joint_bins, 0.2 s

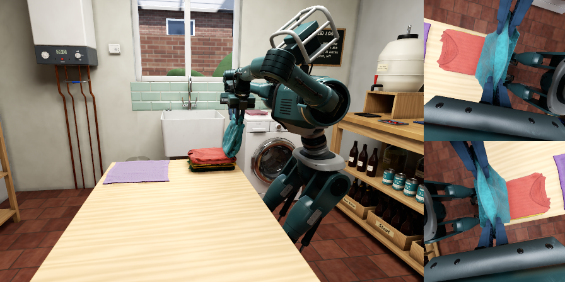R joints 104 52 -85 130 -69 78 -11, 322 -103 1027, -1 33 -94, 100 0 -1, 7. L joints 116 28 -97 122 113 -68 1, 319 7 1026, -1 -26 -97, -100 0 1, 7. Torso joints 357. Base. Camera 603 1087 1230, -14 -96 -26, -99 15 1

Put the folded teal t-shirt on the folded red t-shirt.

124 126 126 120 128 129 120 14 123 128 126 121 129 127 121 14 128 128 128 128
